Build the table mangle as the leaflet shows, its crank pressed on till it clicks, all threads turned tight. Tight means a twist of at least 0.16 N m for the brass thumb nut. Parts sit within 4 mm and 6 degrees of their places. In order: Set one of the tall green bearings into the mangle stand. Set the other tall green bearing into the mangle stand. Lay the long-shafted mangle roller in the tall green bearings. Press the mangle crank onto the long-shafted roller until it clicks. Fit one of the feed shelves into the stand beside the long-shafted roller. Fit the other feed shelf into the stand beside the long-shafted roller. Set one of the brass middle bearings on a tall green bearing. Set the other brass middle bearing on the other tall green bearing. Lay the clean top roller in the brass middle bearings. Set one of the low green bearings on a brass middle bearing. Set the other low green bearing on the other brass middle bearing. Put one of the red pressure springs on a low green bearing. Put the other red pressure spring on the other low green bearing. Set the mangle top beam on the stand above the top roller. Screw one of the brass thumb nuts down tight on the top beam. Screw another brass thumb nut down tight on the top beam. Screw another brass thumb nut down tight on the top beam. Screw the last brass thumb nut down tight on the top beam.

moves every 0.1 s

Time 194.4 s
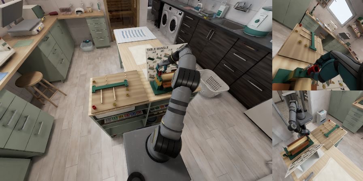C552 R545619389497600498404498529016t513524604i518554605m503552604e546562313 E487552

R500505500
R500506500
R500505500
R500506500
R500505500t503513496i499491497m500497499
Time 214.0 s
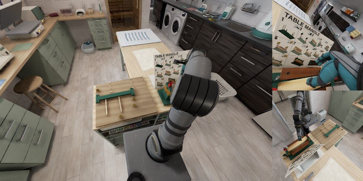C552 R575605375500600502547498588052t513507604i518572606m503571606e532542280 E487552

R423502494499488501500
R424506494499488500500
R425510494499488500500
R426516494499487500500
R427521495500487501500
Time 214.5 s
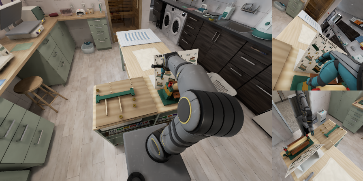C552 R540608372500600501528499596052t513507604i518572606m503571606e533541270 E487552

R428526495500487500500
R429530495500487500500
R430532495499487500500
R431532495499487501500
R431532494499487501500
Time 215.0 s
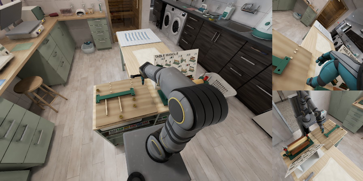C552 R508621369500600501508499600052t513507604i518572606m503571606e528542274 E487552

R431532494500487501500
R431532494500488500500
R431532495500488500500e467510523
R431532495500488500500
R433531495500487500500
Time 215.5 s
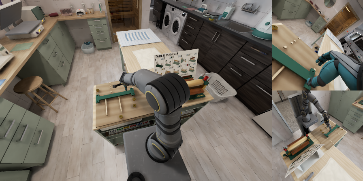C552 R476636366500600500489500599052t513507604i518572606m503571606e515545285 E487552

R440528495500488501500
R450526496500489501500
R466526497
R481527499
R492521500
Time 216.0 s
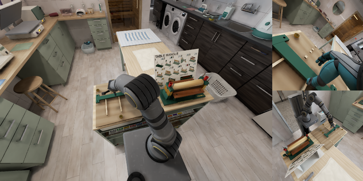C552 R455649364500600500475500597052t513507604i518572606m503571606e501553292 E487552

R498512501
hold
hold
hold
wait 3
R502500500
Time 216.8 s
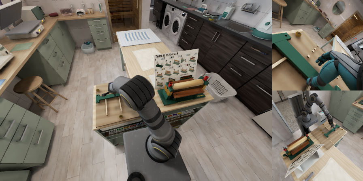C552 R454652365500600500475500597052t513507604i518572606m503571606e499554292 E487552

hold
hold
hold
R501506501500499500500t500503500i500499500m500497500
R501513500t500505500i500497500m500495500
R501517500t500505500m500495500
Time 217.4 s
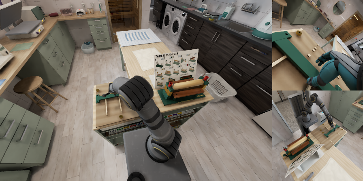C552 R454654365500600500475500597050t513508604i518571606m503570606e497555292 E487552

R501515500t500505500i500497500m500494500
R501509501t500504500i500496500m500494500
R501504501t500504500m500494500
Rt500504500i500495500m500494500
Rt500504500i500494500m500500499
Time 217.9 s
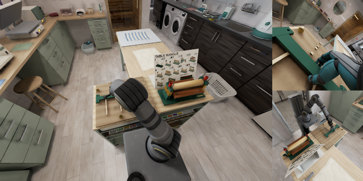C552 R454659365500600500474500597036t513515605i518566606m503562606e494557292 E487552

Rt500501500i500494499
Rt500499500i500493500
Rt500501500i500498500m500499500
Rt500512498i500492499m500496500
Rt502523494i499487496m500492498
R501497500t502529491i499482494m500491497
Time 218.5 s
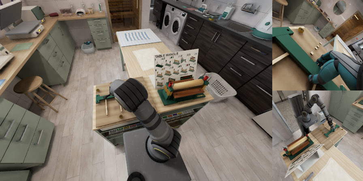C552 R454659365500600500474500597031t513517604i518560606m503561605e494557292 E487552

R504485501
R510471501i500481494m501490497
R525461501
R541457502
R551457503
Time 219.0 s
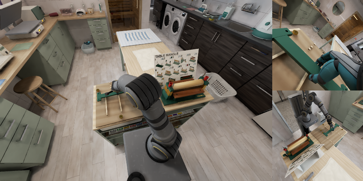C552 R462647365500600500474500597030t513517604i518560605m504561605e506550290 E487552

R554458503
R554460502
R553460502
R553459503500501500500
R553459503
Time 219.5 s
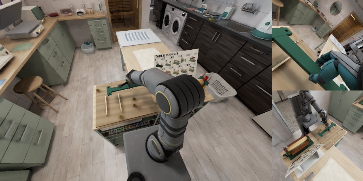C552 R484631366500600500475499597030t512517604i518560605m504561605e524543280 E487552

R553459503t504528491
R553459503
R553460503
R554461503
R556464504
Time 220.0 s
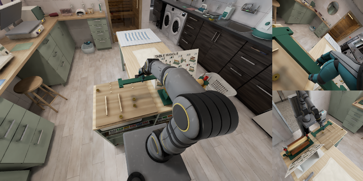C552 R510611367499600501475499597030t514517605i518560605m504560605e531541268 E487552

R558467504
R560474504
R562479504500501499500
R564487504
R566492504
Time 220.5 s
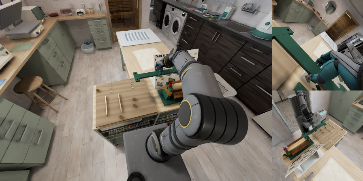C552 R538600369500600500476500597030t514517605i518560605m504560605e533541268 E487552

R566496504
R566498503500501500500
R565499503
R565499503
R566499504
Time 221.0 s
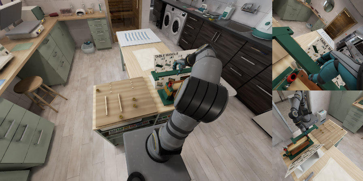C552 R568599370499600500477500597030t514517605i518560605m504560605e534543281 E487552

R565499504
R561500503
R553501503
R539504502
R524506501
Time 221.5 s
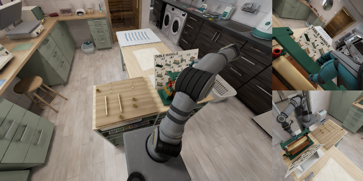C552 R592600371500600500477500597030t514517605i518560605m504560605e542550297 E487552

R511509501
R505510500
R502511500
R501511500
R500509500
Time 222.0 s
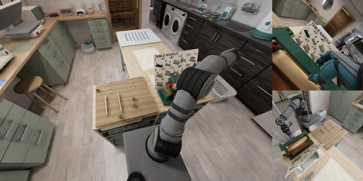C552 R597605371500600500477500597030t514517605i518560605m504560605e544551300 E487552

R500506500
R500503500
hold
hold
hold
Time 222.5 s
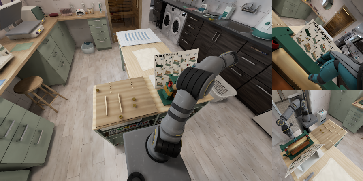C552 R597608371500600500477500597030t514517605i518560605m504560605e544552300 E487552

hold
R499498500
R498498500
hold
hold
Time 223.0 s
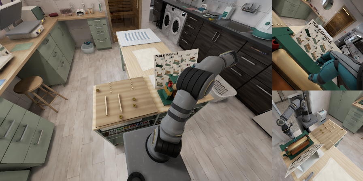C552 R597607371500600500477500597030t514517605i518560605m504560605e544551300 E487552

hold
hold
R499500500
R499503501499500500500
R500504501
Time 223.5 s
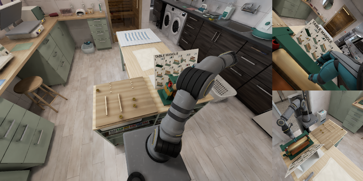C552 R597608371500600500477500597030t514517605i518560605m504560605e544551300 E487552

R500505502
R500504501
R499505501
R499505500
R500505500
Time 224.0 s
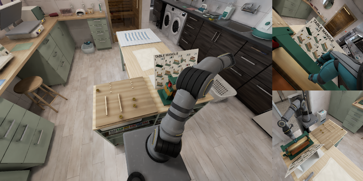C552 R597611372500600500477500597030t514517605i518560605m504560605e544552301 E487552

R500504500
R499505500499500500500
R499505500
R500505500
R500505500
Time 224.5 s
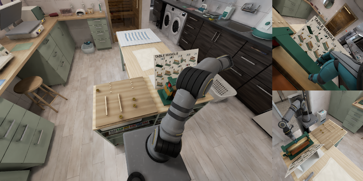C552 R597614372500600499477501597030t514517605i518560605m504560605e544552301 E487552

R500505500
R499505500
R499505500
R500498500
R500498500
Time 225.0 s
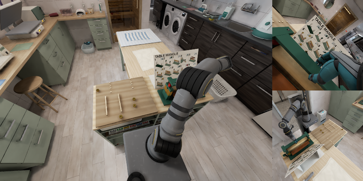C552 R597615372500600499477501597030t514517605i518560605m504560605e545553301 E487552

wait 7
R500499501
R501499502
hold
R500499501
R498499499
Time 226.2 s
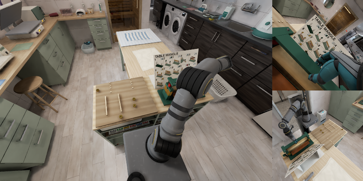C552 R597615372500600499477501597030t514517605i518560605m504560605e545553302 E487552

R497499497
hold
hold
R499499500
R500500501
R501500500
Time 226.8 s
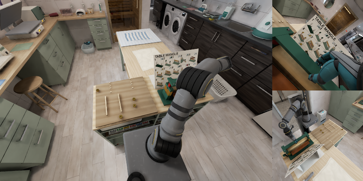C552 R597616372500600499477501597030t514517605i518560605m504560605e545553301 E487552

hold
R501499499
R500500500
R498500501
R497500501
R497500501
